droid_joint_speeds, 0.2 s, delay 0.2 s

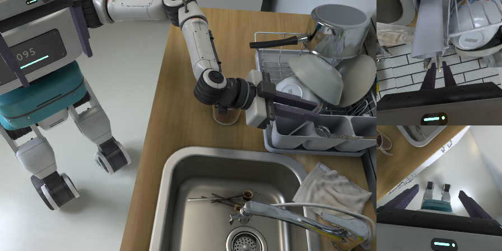R joints 158 -9 -130 51 -12 108 -134, 372 21 426, 0 0 -100, 0 -100 0, 128. L joints 108 33 -110 66 -145 80 84, 734 453 287, 60 73 -31, -75 65 8, 21. Torso joints 207. Camera 917 -77 869, -46 38 -80, 63 78 1

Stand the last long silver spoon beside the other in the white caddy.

[0.00, 0.00, 0.00, 0.00, 0.00, 0.00, 0.00, 0.00, 0.20, -0.03, 0.07, 0.23, 0.23, 0.29, -0.34, 0.84, 0.000]
